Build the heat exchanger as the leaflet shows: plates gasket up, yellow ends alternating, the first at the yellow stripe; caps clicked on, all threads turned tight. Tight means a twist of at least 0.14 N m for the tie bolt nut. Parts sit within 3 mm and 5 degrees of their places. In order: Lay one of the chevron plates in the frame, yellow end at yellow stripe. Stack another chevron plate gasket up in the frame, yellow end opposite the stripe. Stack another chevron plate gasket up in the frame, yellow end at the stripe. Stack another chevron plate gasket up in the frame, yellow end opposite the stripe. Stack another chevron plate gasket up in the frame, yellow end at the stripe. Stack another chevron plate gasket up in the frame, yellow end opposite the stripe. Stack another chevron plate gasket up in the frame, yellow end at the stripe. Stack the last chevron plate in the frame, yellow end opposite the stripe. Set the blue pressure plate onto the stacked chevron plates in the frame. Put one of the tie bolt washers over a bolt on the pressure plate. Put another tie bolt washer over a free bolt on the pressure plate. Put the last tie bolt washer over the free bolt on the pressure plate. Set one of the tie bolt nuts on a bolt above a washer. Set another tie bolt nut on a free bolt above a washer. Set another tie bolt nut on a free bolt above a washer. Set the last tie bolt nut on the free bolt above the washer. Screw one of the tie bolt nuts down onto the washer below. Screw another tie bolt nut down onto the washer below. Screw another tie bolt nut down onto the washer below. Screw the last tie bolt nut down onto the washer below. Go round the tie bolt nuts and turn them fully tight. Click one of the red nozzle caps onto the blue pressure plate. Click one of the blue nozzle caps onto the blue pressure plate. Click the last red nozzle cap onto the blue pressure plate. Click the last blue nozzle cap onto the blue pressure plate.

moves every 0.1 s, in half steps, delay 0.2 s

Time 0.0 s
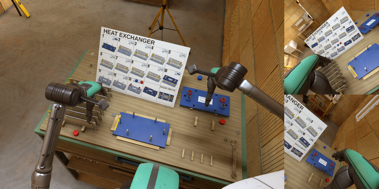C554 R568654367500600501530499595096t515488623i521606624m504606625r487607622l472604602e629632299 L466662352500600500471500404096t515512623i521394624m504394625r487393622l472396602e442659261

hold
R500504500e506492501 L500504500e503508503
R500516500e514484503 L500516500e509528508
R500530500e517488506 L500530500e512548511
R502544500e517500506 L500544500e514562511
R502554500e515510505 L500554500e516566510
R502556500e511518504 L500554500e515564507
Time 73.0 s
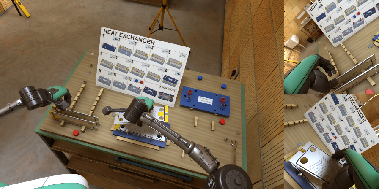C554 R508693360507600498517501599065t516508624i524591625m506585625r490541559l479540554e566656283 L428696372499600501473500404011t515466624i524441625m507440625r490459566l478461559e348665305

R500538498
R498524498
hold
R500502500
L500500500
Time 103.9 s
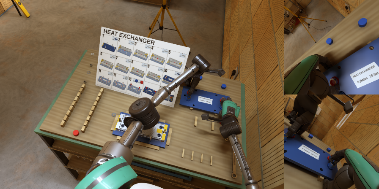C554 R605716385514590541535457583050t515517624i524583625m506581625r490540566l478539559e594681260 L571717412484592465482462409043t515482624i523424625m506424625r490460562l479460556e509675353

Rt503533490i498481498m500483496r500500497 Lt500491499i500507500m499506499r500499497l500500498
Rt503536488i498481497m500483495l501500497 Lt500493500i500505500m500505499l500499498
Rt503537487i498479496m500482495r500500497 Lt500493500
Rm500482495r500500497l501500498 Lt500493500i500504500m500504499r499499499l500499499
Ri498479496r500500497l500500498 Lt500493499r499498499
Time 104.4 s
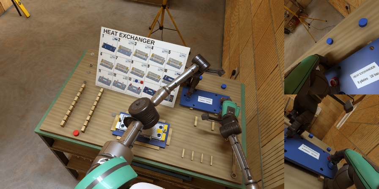C554 R605716385514590541535457583043t516521624i524580625m506577625r490540563l479539557e594682260 L571717412484592465482462409046t515485624i524425625m506424626r490459558l479460553e509675353

Ri497479496r500500497l500500498 Lt500492499m500505499
hold
Rm501482495r500501497l500501498
R502502502 L502500498t500491499i499505499m499505498
R502494500 L502496498
R502486500r499501499l500501498e506484499 L502490498m500506498
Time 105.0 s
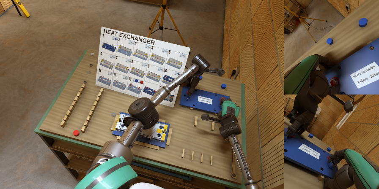C554 R605716385514590541535457583041t515522624i526579625m505577625r491541558l479540553e594682260 L571717412484592465482462409046t516485625i524424625m507424626r490457557l478459552e509675353

R502476500e508476500 L502480498t500490499i500506500r500500499
R502468498e506476499 L503472497t500488498i500507499m500508498l500499499
R499468496t504536487r500501499l500501499e504482499 L501470496i500509499
R497470493 L499472496t499490499i499509499m499508498
L499482496t499491499i499507499m500507498
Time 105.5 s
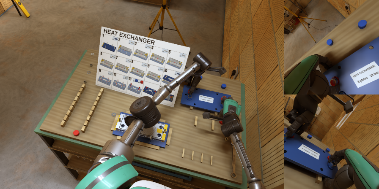C554 R606713386514590541535457583041t515521624i526578625m505577625r490542557l478541551e595678260 L572714413484592464482462409045t516483624i524423625m507423626r490457556l478458551e510674353

Lt499492499
Lt499492499m500506498
Lr500499500
Lm499507498
Li500508499
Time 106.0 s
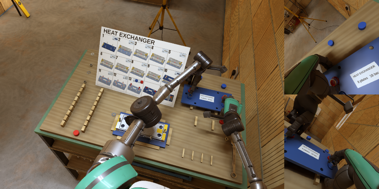C554 R606712386514590541535457583041t515521624i526578625m505577625r490542556l478542550e595677260 L572713413484592464482462409046t516484624i524423625m507423626r490457556l478458551e510673353

R495488493 L497488493
R495486493 L496486491
L497488493502500498500
hold
L499492496
R497492495t506536487i495480496r500501500
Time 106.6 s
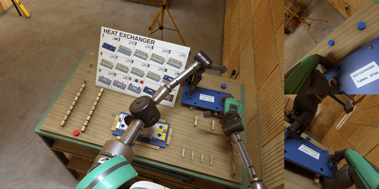C554 R606711385514590541535457583041t515521624i526578625m505577625r490542556l478542550e596677259 L572712412484592465482462409046t515484624i524423625m506423626r490457556l478458551e509673354

R497492493
R498486489 L500486490
R500480482 L500480482
R500470469 L502472470
R499464455 L501466455
R497458438 L499458438
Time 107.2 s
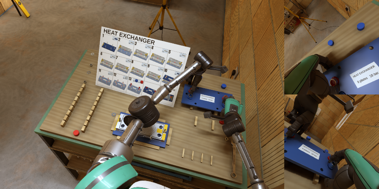C554 R606710383514590541534457583042t515521624i525578625m505577625r490543556l478542550e599677256 L572711410484592465482462409046t515484624i524423625m506423626r490457556l478458551e507675354

R492456425 L494456425500502502500
R482460414500500502500e551490435 L486460413
R470464410e547492434 L475464409e450516512
R455470413e536494444 L461470414e433500516
R441474422e525498458 L447476423e422484518
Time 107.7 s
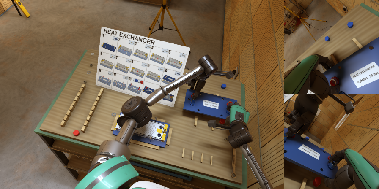C554 R605703368514590541535457583042t515520624i525578625m505577625r490543556l478542550e609676244 L571704395484592465482462409046t515484624i524423625m506423626r490457556l478458551e500679356

R426476437500500502500e511496478 L430478436e409472515
R412482451e500498498 L417482448e399464511
R401486465e490498518 L408484464e391458503
R396490478e482500537 L401490477498500500500t501493499i499507499m501507498e391462491
R392490489e471498551 L398490488e393472483
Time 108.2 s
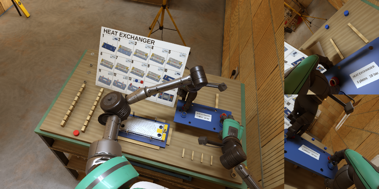C554 R587698350513590541535457583042t514520624i525577625m505576625r490543556l478542550e615676236 L553700376483592466482463409046t515484624i524423625m506423626r490457556l478458551e472673360

R392492497e463498560 L399492495
R391492503t507538486m502484495e456498564 L397492503t501492499i499508499m500508497
R390494507e447498568 L396492506t501492499i499509499
R390494509e441496567 L396494508t501491499
R391492512e437472566 L398492509m500509498
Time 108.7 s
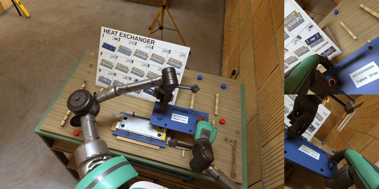C554 R560699349513590541535457583042t514520624i525577625m505576625r490543556l478542550e605676250 L526700376483592465483462409045t515483624i523423625m507423626r490457556l478458551e445667353

R396492510e436466560 L402492510t501490499i499510499
R404494508e435480554 L410492507t501491499
R419494507e440494542 L425494506t501492499i500508499m500508498
R436494505e450498532 L441494506
R461492502e467496520 L467492503t501494500m500507498
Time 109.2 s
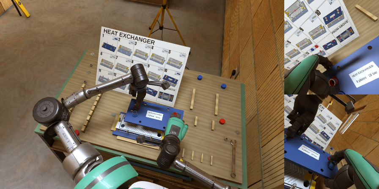C554 R534699352513590541535457583042t514520624i525577625m505576625r490543556l478542550e590672265 L501700379483592464483461410045t515482624i523423626m507423626r490457556l478458551e425661338

R484494499e486500509 Li500507499
Re495498503 L502490498t501495500
Lt501496499
Rt508538486m501484496 L502492498t501497499i500506499m500506498l500501501
R494494491500502502500 L500494492r500501501l501501501
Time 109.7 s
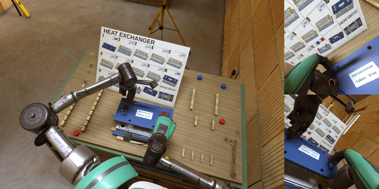C554 R528699353513590541535457583042t514520624i525577625m505576625r490543556l478542550e586671267 L494700380482591464483461410045t515482625i523422626m507423626r490457556l478458551e422660335

R492496482 L499498484t500495500i499509499m500508498
R492500472 L497500475502502500500t500491499i499511498m500510497
R491504465 L496504469t501489499i499512498m500511497r500500499
R493504468500502502500 L496504471t501490499i500510499m500510497r500499499
R493502476 L497502477t501491499i500508499m500508497l500499499
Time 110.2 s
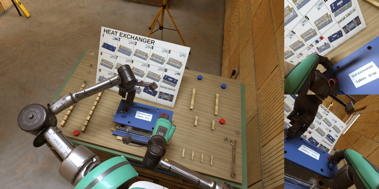C554 R527700350513590541535457583042t514520624i525577625m505576625r490543556l478542550e587672266 L493702376482591464482461410044t515482624i523423625m507423626r490458557l479459552e420659332

R495502487 L499500487t501493499
R497502493 L501502496t501494499i499507499m500507498
R499506496 L502506498t501495499
R498508498 L502508500i499508499
R498508498e498500502 L502508500t501493500i500509499m499508498
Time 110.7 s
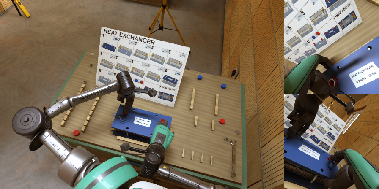C554 R526703346513591541536458583041t515520624i525577625m505576625r490543556l478542550e587674266 L492704372482591464482460410045t515482624i523423625m507423626r490457556l478458551e419658330

R498504498e500500500 L502506500t501492500i500510499m499509498
Re500498500 Lt501492499
Rt509538486 Li499508499m500508498
Lt501495499i499506499m500506498
R500494498 Lt501496500l500500501
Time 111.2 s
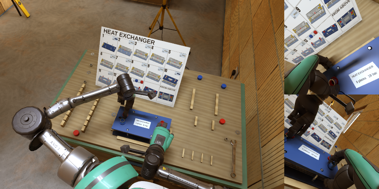C554 R526706346513591540535458583042t515520624i525577625m505576625r490543556l478542550e587674266 L492707372482591463482460410044t515483625i524423626m506423626r490457556l478458551e419658330

Lt501497500i500506499m500505498r500501501l500501501
R498496498 L500496500t501495500i500508499m500507498
R498498498 L500500500t501494500i500509499m500508498
R498504498 L500506500t501493499r500499499
R498508498e496522499 L502510498i500507499m500507498l501499499
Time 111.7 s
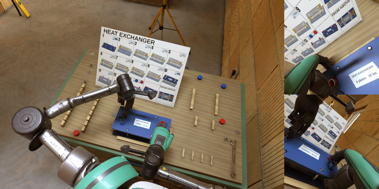C554 R526707346513591540535458584041t515520624i525577625m505576625r490543556l478542550e587674266 L492708372482591464482460410045t515483624i523423626m506423626r490458557l478459552e419658330

R501510496i495481495m502485496e497532497 L502510498t500494499
R500514498t507531490i497484496m501488497e497530497 L502514498t500496499i500505499m500505498
R498510498t503512498i498494499m501495499e495526497 L500510500t500499500i500502500m500502500l500500501
R498504498t500499500i500501500m499500500e495522497 L500504500t500501500i500499500m500499500l500501501
Ri500501500m500501500e496516499 L500502502
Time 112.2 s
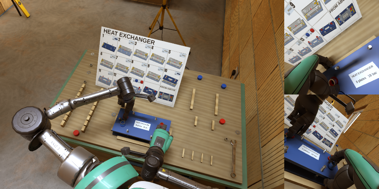C554 R526711346513590541535457583042t515519624i525577625m505576625r490543556l478542550e587680265 L492712372482591464482461410045t515483624i524423625m507423625r490457556l478458551e419657330

R498502498t500499500i500502500m500502500 L501502504t500502500i500498500m500498500
Rt500498500i500502500m500502500 Lt500503500i500498500m500497500
R500500500t500494500i499504500m501505500r500500501l500500501 L499498504t500505500i500495500m500494500r500501501l500500501
R500496500t500489500i498510500m501511500r500499502l500498503 L500496502t501509500i500492500m500492500r500500503l501502503
R500492500i498511500m502514500r500498506l501497504 L500492502t501507500r500501504l501502505
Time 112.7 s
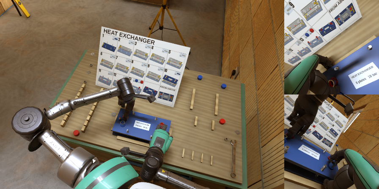C554 R526711345513591541536458583050t515516624i525581625m505579625r490543556l478542551e586682265 L493712373482592464482461410053t515487624i524419626m507419626r490457556l478459552e419657330

R502478500i499505500m502515500r500499504l500499504 L500480502t500504500l500500504
R504464501t500498500i500498500m502514500l500499503 L500466502i500499500r500503504l500500503
R502450500m501505500r500500502l500500502e501472504 L502450500r500502504
R500440500i500497500m500495501e503446507 L502440498r500501504l500500502
R500446500t500501500m499492501r500500502l501500502e505436507 L500446498m500500499
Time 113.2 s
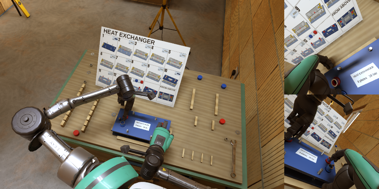C554 R526704345512591540536458583070t515506624i524588625m507596625r490541561l478539556e587679265 L493706373482592465482461410066t515494624i524413626m507413626r490460563l478461557e419658330

R500462500m499493500r500500502e505444503 L500462498r500500502l500500502
R500480500m499496500e500466502 L500480500
R500490500r500500502l500500502
hold
Rr500499501
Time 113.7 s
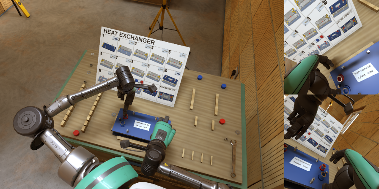C554 R526695345513591540536458583065t515507624i524587625m506587625r490541564l479539558e587668266 L493697373482592465482462409066t515494624i524413626m507413625r490460566l478461559e420658331

Rr500499501
hold
R502500500
R503502503 L502502502
L501502504
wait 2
R500500500
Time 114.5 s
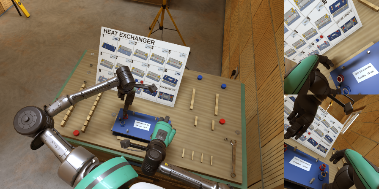C554 R526696346512591540536458583064t515507624i524587625m506587626r490540566l478539559e587668266 L493698374482592465482461410066t515494624i524413626m507413625r490460566l478461560e420658332

hold
Lt500501500i499499500m500502500
Lt500505501i497493501m499516494
Lt500512500i494487500m498533479
Lt500516499i494485498m499536462
Lt500513498i494489497m501526461
hold
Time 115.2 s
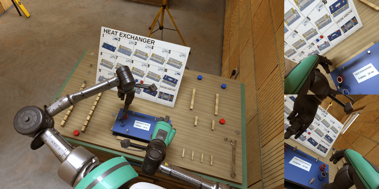C554 R526696346512591540536458583064t515507624i524587625m506587626r490540566l478539559e587668266 L493698374482592465482462409067t515505625i518400626m505446603r490460566l478461560e420658332

hold
Lm500501494
hold
Rt500499500i500501500m500499500
Rt500495501i498506501m499488496 Lm500500499
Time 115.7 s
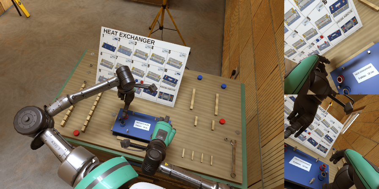C554 R526696346512591540536458583064t515507624i524587625m506587626r490540566l478539559e587668266 L493698374482592465482462409072t515512623i515394623m506457577r490460566l478461560e420658332

Rt500488500i495513500m499466479
Rt500484499i494514499m500461461
Rt501486498i494512497m501472459
Rt500492498
hold
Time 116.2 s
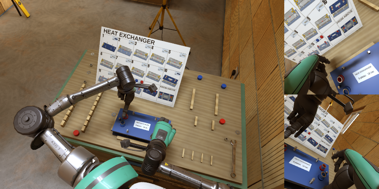C554 R526696346512591540536458583067t515493624i518601625m505548596r490540566l478539559e587668266 L493698374482592465482462409072t515512623i515394623m506457575r490460566l478461560e420658332

Ri499501500m500500494
Rt500499500
hold
Rm500500499
hold
